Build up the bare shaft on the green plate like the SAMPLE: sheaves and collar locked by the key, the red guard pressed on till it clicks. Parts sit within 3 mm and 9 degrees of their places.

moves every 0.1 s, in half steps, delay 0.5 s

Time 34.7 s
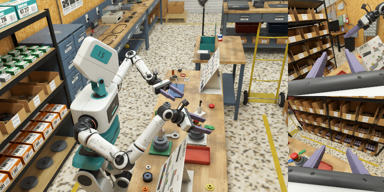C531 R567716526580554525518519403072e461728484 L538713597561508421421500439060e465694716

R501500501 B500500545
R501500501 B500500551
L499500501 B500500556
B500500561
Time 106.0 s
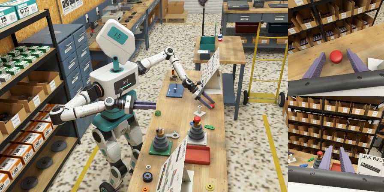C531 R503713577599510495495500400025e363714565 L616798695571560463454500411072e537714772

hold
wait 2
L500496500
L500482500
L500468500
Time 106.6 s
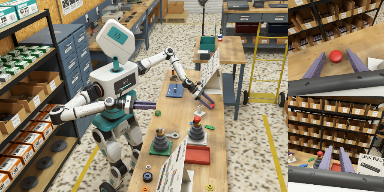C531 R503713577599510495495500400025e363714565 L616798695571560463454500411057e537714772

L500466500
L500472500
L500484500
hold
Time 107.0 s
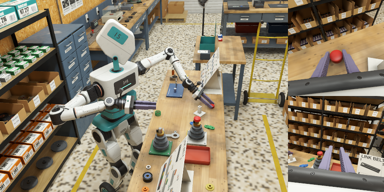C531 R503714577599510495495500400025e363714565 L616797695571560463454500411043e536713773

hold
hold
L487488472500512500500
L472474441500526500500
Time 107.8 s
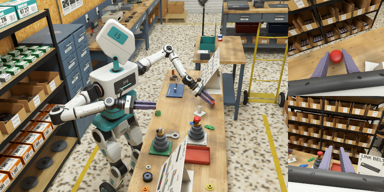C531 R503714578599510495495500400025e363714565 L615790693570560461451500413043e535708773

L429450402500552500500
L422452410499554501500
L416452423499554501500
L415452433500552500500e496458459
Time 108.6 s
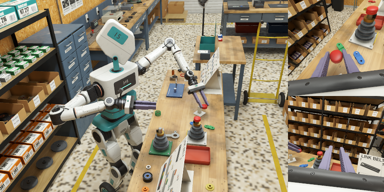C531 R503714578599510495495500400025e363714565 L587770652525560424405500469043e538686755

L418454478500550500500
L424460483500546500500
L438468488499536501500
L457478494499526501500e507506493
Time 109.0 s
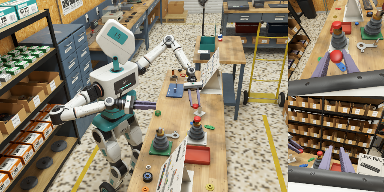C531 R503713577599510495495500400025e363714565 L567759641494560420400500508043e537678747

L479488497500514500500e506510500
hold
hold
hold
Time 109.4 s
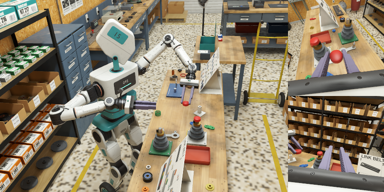C531 R503714577599510495495500400025e363714565 L551750637468560427408500540043e537675742

B500500497
B500500487
B500500473
B500500458
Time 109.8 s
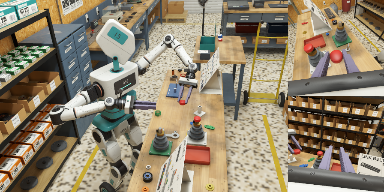C531 R503714577599510495495500400025e363714565 L548749636463560429411500546043e537676742

R497500497 L497498497 B500500447
B500500438
L499500499 B500500432
B500500429
B500500429
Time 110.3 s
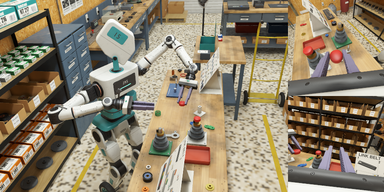C531 R499713575599510491491500400025e358714567 L546749632460560431413500549043e539676738

B500500432
B500500439
B500500448
B500500459
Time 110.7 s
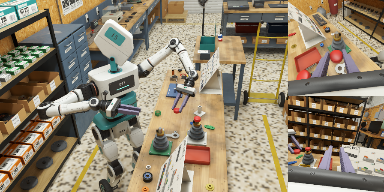C531 R476713563596510473473500404025e337714582 L533749610448560439424500565043e547676716

B500500472
L501500501 B500500487
R504500501 L504500501
hold
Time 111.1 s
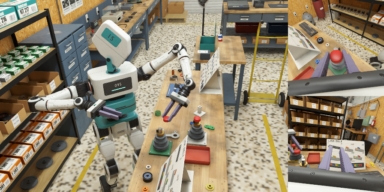C531 R447713555587510452452500412025e314714607 L513749588436560453440500580043e550676686

hold
hold
L499512499
L497524500
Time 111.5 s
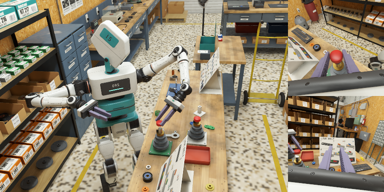C531 R437713554584510446446500416025e310714613 L505749582433560457446500584043e549676679

L499526501
L500520500
L500512500
hold
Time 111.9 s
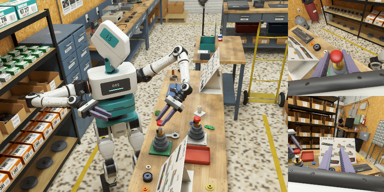C531 R438713554584510446446500416025e310714613 L506749582433560457446500584043e550676680

hold
L500500500501500501500
L500502500500500503500
L500504500
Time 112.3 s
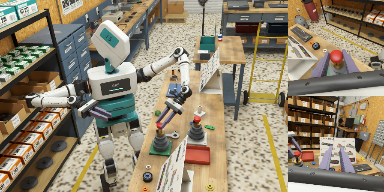C531 R438714554584510446446500416025e310714613 L506754582433560457446500584043e551679678

L499506501499500501500
L499508501
L500510500
L500510500
L500508500
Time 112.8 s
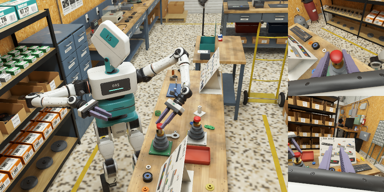C531 R438714554584510446446500416025e310714613 L506755582432559457446499584043e552680678

L500508500
L500510500
L500510500
L500510500
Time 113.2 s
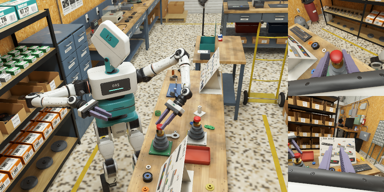C531 R438713554584510446446500416025e310714613 L506756582432559457446499584043e552681678

L500510500
L501514501
L501518501
L500520500503500500500
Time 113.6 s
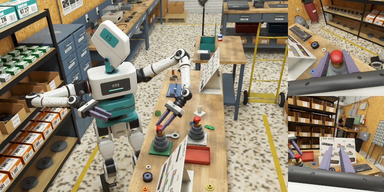C531 R438713554584510446446500416025e310714613 L506758582432559457446499584043e553682677

L500524500
L500528500
L501502499501500499500
hold
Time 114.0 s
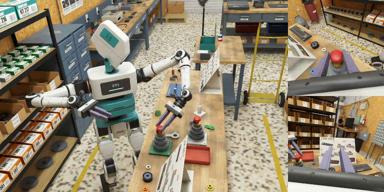C531 R438713554584510446446500416025e310714613 L506759582431558456446500584043e553683677

hold
hold
hold
hold
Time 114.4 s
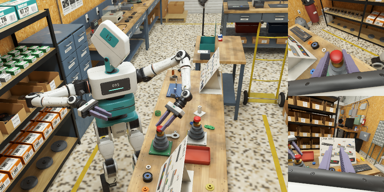C531 R438713554584509446446500416025e310714613 L506759582431557456446500584043e554684678

L501500501504500498500
hold
L500498500
L500496500
hold
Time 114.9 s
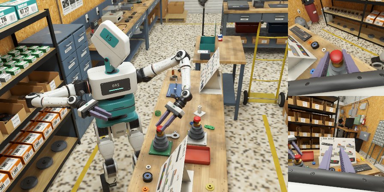C531 R438713554584510446446500416025e310714613 L506759582431558456446500584043e554683678

hold
hold
L500500500500500500500
hold
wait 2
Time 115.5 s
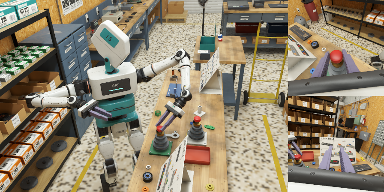C531 R438714554584510446446500416025e310714613 L506759582432559457446499584043e553682677

hold
hold
hold
hold
L500500500500500500517
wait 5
L503496503
L513474509501500501500
L528452517501500501503
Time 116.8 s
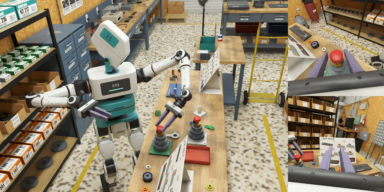C531 R438713554584510446446500416025e310714613 L506759582432559456446500584060e553682677

L541440526
L550438534500500500514
L563444540
L574450547500500500519e500496548
L577456549e500498543
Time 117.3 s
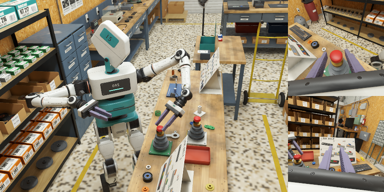C531 R438714554584510446446500416025e310714613 L508755584432559457446499584060e553680681

L569460546500502500505
L554470535
L537480525
L519490512
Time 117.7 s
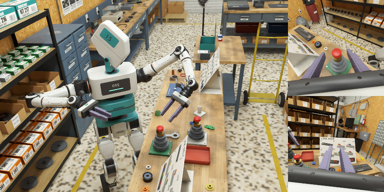C531 R438714554584510446446500416025e310714613 L520742592432559456445499584083e553678693

hold
hold
hold
hold
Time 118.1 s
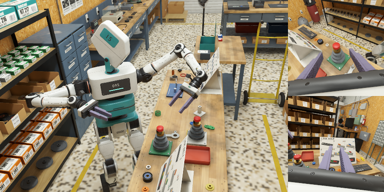C531 R438713554584510446446500416025e310714613 L533735600432559456446499584090e553679698

hold
hold
hold
hold
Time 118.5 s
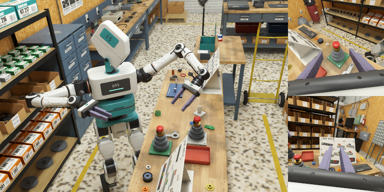C531 R438714554584510446446500416025e310714613 L535734601432559457446499584090e553679699

hold
hold
hold
hold
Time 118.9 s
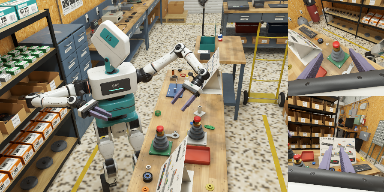C531 R438714554584510446446500416025e310714613 L535734601432559457446499584090e553679699

hold
hold
hold
hold
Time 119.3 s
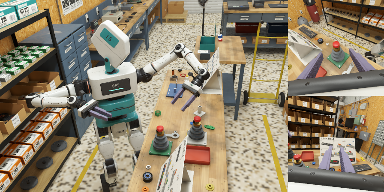C531 R438713554584510446446500416025e310714613 L535734601432559457446499584090e553679699

done
